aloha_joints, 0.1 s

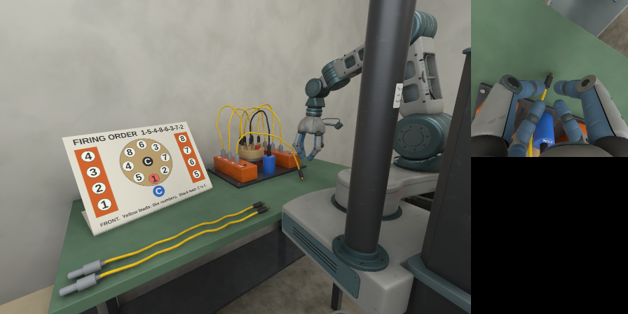R joints 96 -103 9 113 -9 54 -70, 393 -87 112, 6 10 -99, 9 99 10, 26, tips 0 -22 157, 22 0 157, 0 23 157, -23 0 157. Torso joints 576. Base. Camera -284 476 355, 90 -33 -27, -36 -93 -5
[1.668, -1.789, 0.159, 1.966, -0.158, 0.943, -1.223, 0.16, 0.000, -0.022, 0.157, 0.022, 0.000, 0.157, 0.000, 0.023, 0.157, -0.023, 0.000, 0.157, 0.576, 0.000, 0.000, 0.000]

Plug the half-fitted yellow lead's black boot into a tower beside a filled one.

[1.699, -1.796, 0.198, 1.951, -0.189, 0.906, -1.035, 0.16, 0.000, -0.023, 0.157, 0.022, 0.000, 0.157, 0.000, 0.023, 0.157, -0.023, 0.000, 0.157, 0.577, 0.000, 0.000, 0.000]
